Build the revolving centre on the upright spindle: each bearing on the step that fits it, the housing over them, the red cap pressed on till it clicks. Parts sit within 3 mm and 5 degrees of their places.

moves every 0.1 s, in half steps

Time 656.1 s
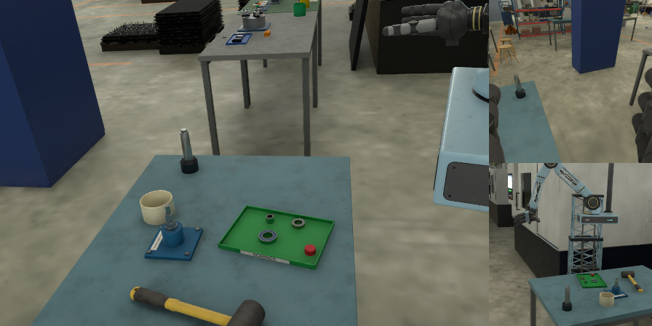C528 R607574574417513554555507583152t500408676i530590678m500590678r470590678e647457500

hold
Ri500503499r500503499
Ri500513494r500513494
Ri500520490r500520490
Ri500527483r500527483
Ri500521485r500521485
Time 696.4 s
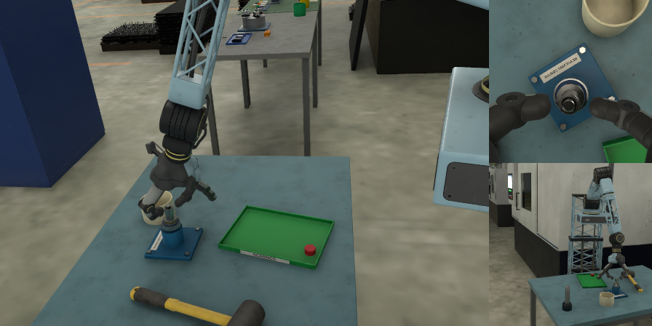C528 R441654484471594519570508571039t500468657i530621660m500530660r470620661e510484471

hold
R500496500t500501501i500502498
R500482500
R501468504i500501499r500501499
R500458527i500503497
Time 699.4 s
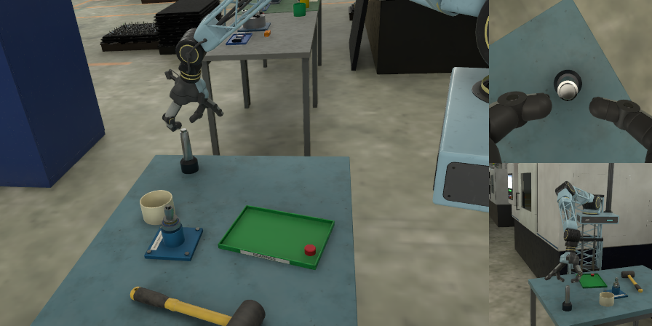C528 R443639583475594525570500571038t500469658i530621660m500530660r470624657e550515523

R487516505
R485528505
R489536504e481526494
R496542501e483526494
R500546500e488532499
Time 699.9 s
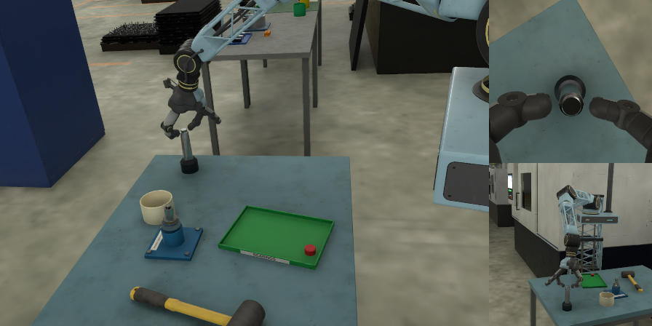C528 R440648584475594524570500571038t500469658i530621660m500530660r470624657e546522523

R500542500
R500530500
R500514500
R500504500
hold
hold
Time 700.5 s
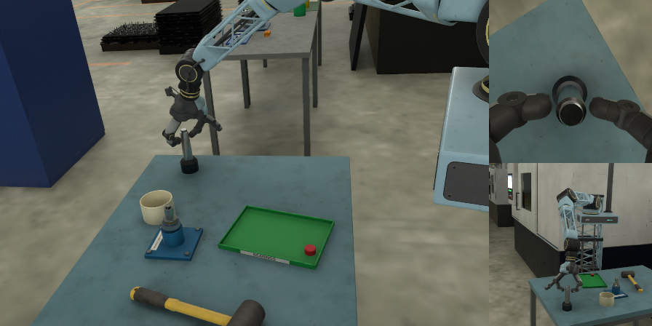C528 R440653584475594525570500571038t500469658i530621660m500530660r470624657e544527523

Rt500504500i500503497m500497500
Rt500505500m500495500
hold
Rt500503500i500504496m500495500
Rt500503500m500495500
Rm500495500
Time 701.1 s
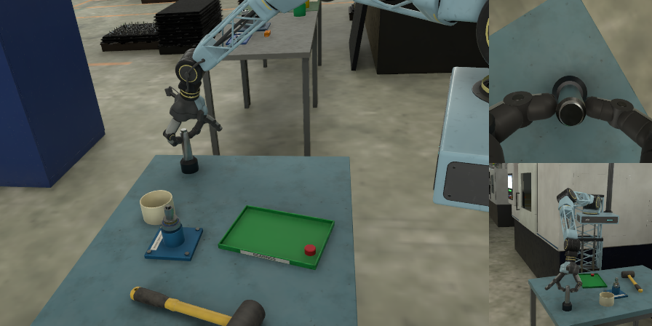C528 R440653584475594525570500571025t500474659i530620661m500523660r470624657e545527523

Rt500503500m500501500
Rt500501498i500504496m500495498r500499501
Rt500507496i500501499m500486493r500495505
Rt500512493i500497502m500477488r500493506
Rt500513493i500494504m500477487r500493506
Rt500515493i500494504m500476487r500492506
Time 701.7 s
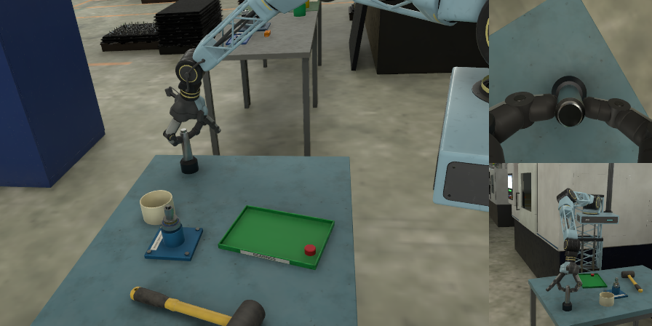C528 R440654584475594525570500571022t500476657i530611668m500521659r470618663e545527523

R500494498i500497502r500492506
R500490498r500492506
R500482500i500502499r500492505
R500470500r500492505
R501452494
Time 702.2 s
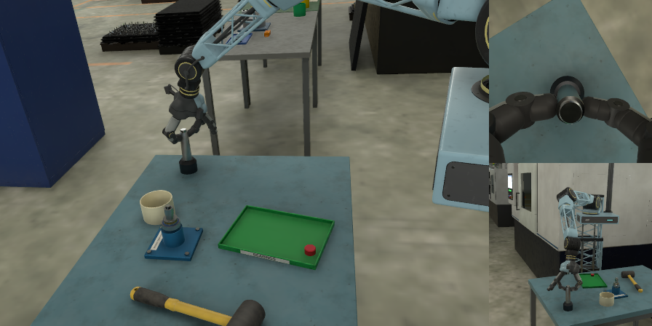C528 R440650584475594525570500571021t500476658i530607671m500520660r470605671e545525523

R504434484i500501499r500494503
R504430464
R507434444t500517491m500476486r500496502
R508452428t500511496m500489497r500496502
R506462421r500496502e495422470
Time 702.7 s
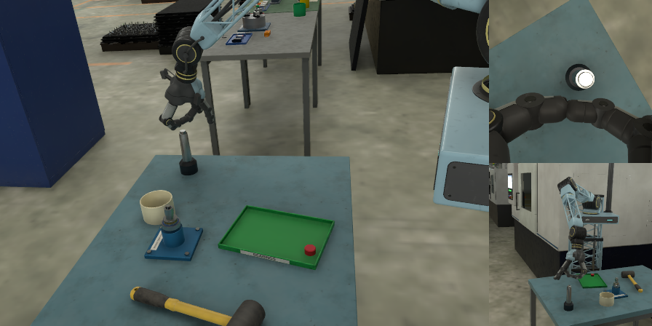C528 R441635572474593525570500571000t500486655i530603673m500505654r470598675e547507520

R504476437t500496504i500521484m500506508r500525482e494444474
R503488470t500499503m500502506
R503500495t500503502
Rt500505500
Rt500506500r500503498
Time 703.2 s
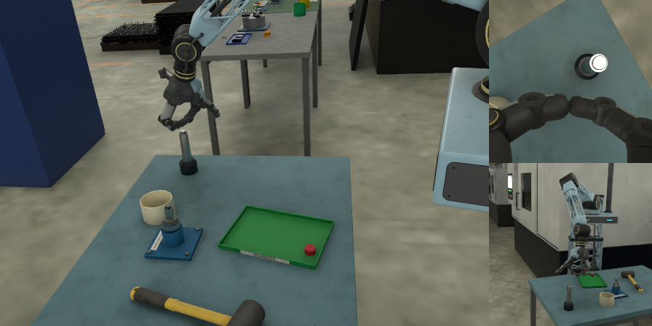C528 R442633566475594525570500571000t500487658i530621660m500507660r470623657e546499517

Rt500502499i500502498m500496498r500500501
R499500504t500500499i500502498m500498498
R499502512t500492499i500503497m500507499r500499501
R498502518t500485500i500505496m500517500
R497504524t500482500m500521500r500501499
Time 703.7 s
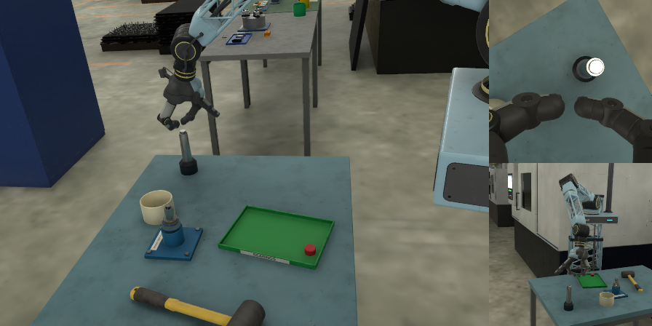C528 R441633568475594525570500571016t500479658i530623658m500518660r470622659e547501518

R498506526i500503497r500503497
R498506528m500508500
R498504528
R495504530502500500500
R496508528
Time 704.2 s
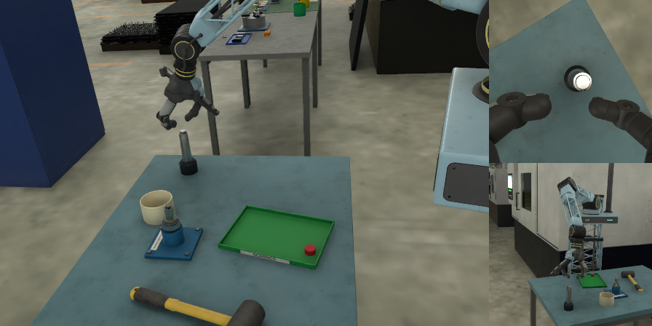C528 R441634575475594525570500571038t500468658i530625657m500529660r470622659e548507520

R496510528
R499516524
R499520520
R498522516
R500524510
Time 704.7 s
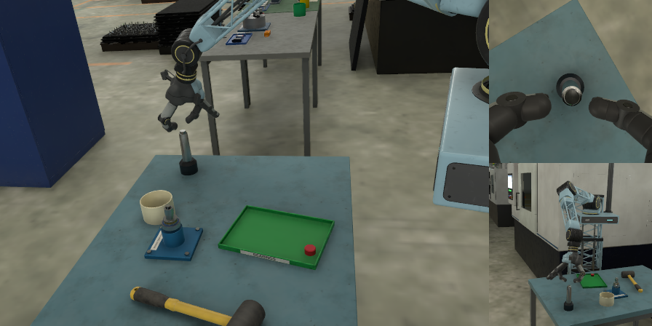C528 R440639581475594525570500571038t500468658i530625657m500529660r470622659e547514522

R499530506
R500542502
R500552500
R500554500
R500550498
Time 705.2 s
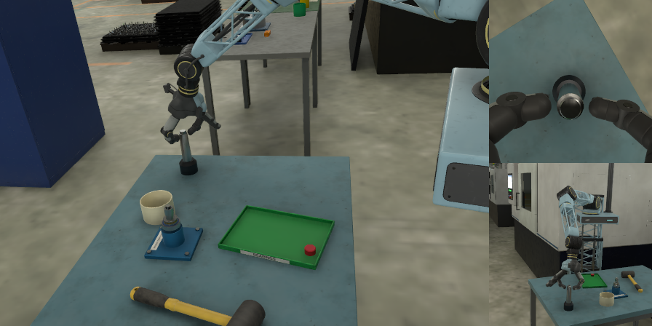C528 R440651582475594525570500571038t500468658i530625657m500529660r470622659e545523522

R500540498
R498526500
R500512500
hold
hold
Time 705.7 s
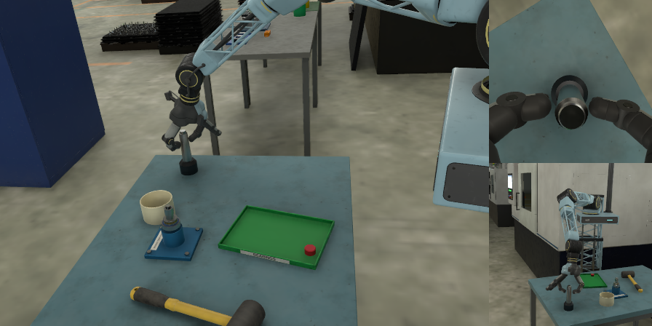C528 R440656582475593525570500571038t500468658i530625657m500529660r470622659e544527522

hold
Rt500505500m500497500r500502498
R498500500t500507500m500495500
hold
Rm500495500r500503497
Rt500502500m500495500
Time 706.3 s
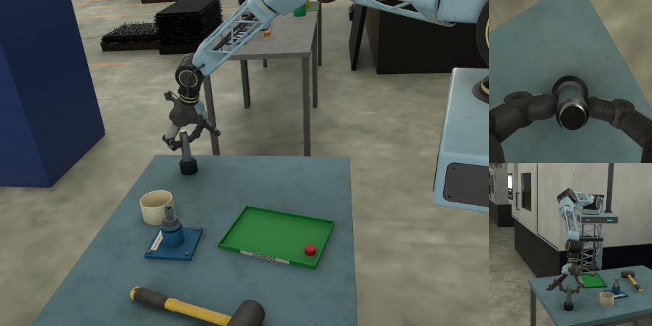C528 R440656582475593525570500571026t500474658i530625657m500524660r470621660e544527522

Rt500502500m500501500
Rt500498500m500499500
R500500500t500503497i500497503m500491496r500502498
Rt500509495i500493506m500481491r500499501
Rt500514493i500493506m500476487r500495504
Ri500492506r500493505
Rt500515493i500492506m500477488r500492506
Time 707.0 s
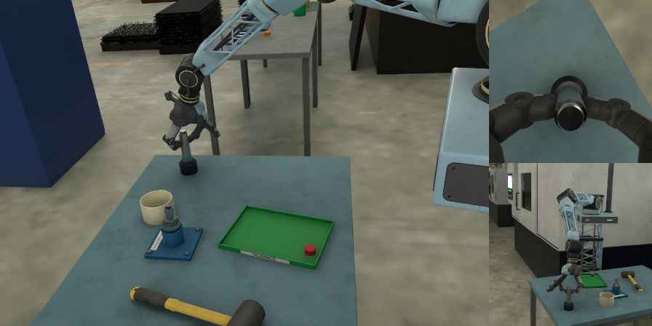C528 R440656582475593525570500571022t500476657i530617663m500521659r470615665e544527522

Ri500492506r500492505
Ri500492505r500492505
Ri500492505r500493504
Ri500492505r500493504
Ri500492505m500477487r500493504
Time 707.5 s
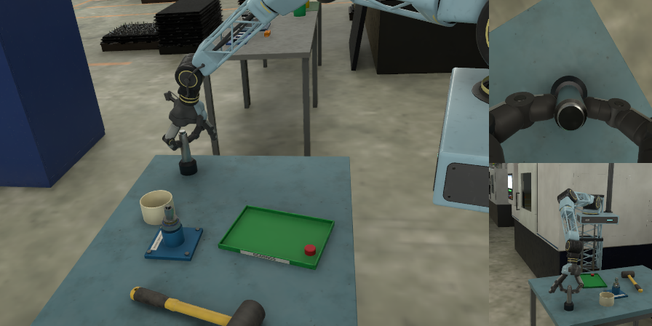C528 R440656582475593525570500571022t500476657i530605671m500521659r470604672e544527522

hold
R500496500r500496502e495494497
R500492500
R500486500
R502478500r500498501
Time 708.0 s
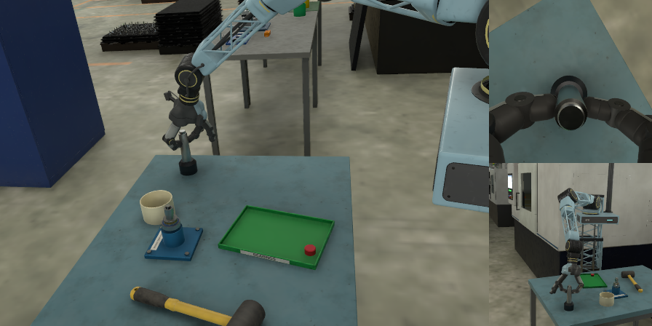C528 R440656582475593525570500571022t500476657i530599675m500521660r470598675e543526522

R502476500
R500482500
R500486498
hold
hold
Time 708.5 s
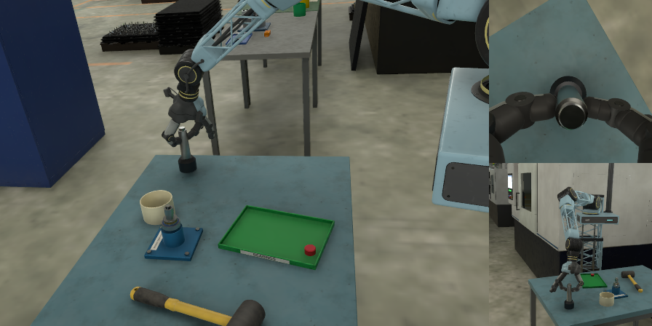C528 R440653582475593525570500571022t500476658i530599675m500521660r470597676e544524522

hold
R500482498
R501470494
R503454486
R504448472
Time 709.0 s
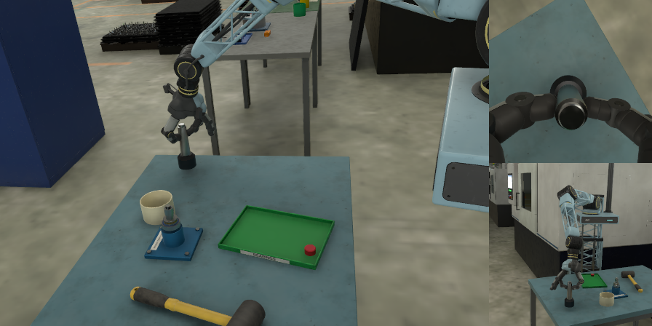C528 R440649581475593525570500571022t500476658i530599675m500521660r470597676e545520522

R504442456
R506442438
R506446428
R508454422
R508460420e493426466
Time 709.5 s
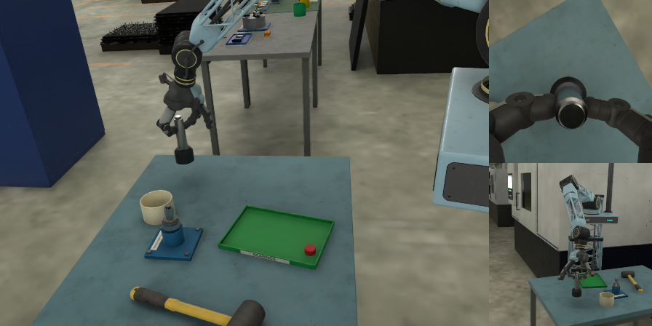C528 R441636566474593526570500571022t500476658i530599675m500521660r470597676e545502517

R510464420e488432462
R509464418e487436460
R509468416
R509470416
R509472416
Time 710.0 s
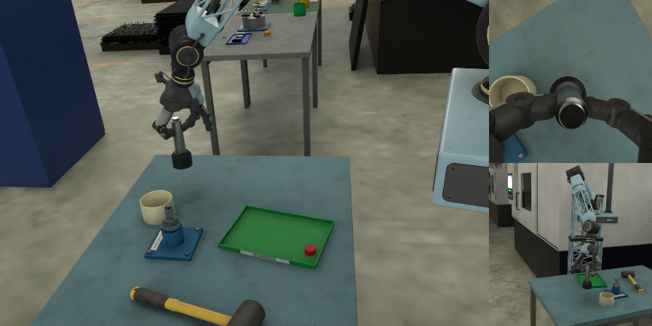C528 R443629545474593526570500571022t500476658i530599675m500521660r470597676e542485506

R509474416
R509476414
R509478414
R509476414e480454444
R509478416e478458444
